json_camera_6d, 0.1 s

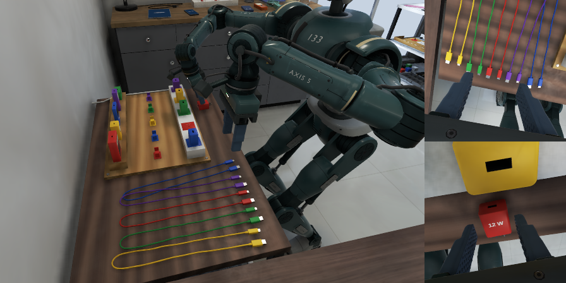R -51 -183 1162, 24 71 66, -31 -59 75, 49. L 44 -10 627, -9 80 60, -25 -60 76, 56. Base. Camera 614, 0 -79 -62
{"right": {"position": [-0.051, -0.183, 1.162], "rotation": [-0.919, 0.384, -0.085, -0.314, -0.585, 0.748], "gripper": 0.049}, "left": {"position": [0.044, -0.010, 0.627], "rotation": [-0.964, 0.078, -0.256, -0.250, -0.600, 0.760], "gripper": 0.056}, "base": [0.000, 0.000, 0.000]}

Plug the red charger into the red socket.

{"right": {"position": [-0.045, -0.166, 1.177], "rotation": [-0.922, 0.379, -0.077, -0.306, -0.594, 0.744], "gripper": 0.049}, "left": {"position": [0.044, -0.010, 0.627], "rotation": [-0.964, 0.078, -0.256, -0.250, -0.600, 0.760], "gripper": 0.056}, "base": [0.000, 0.000, 0.000]}
